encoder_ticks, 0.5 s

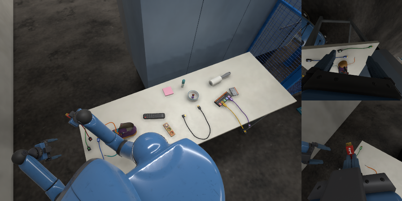R joints -11 29 123 5 -109 -3, 610 -97 325, 65 20 -73, 29 -96 -1, 6. L joints -1 34 86 31 -111 -109, 627 103 179, 8 -48 -87, 82 -47 33, 94. Torso joints 712. Base. Camera -31 -126 1250, 35 -34 -87, -75 -66 -4
1925,2378,3444,2101,811,2017,6,2040,2438,3023,2398,784,803,94,712,0,0,2048

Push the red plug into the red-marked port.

1891,2321,3554,2100,827,1816,0,2040,2438,3024,2398,784,804,94,712,0,0,2048
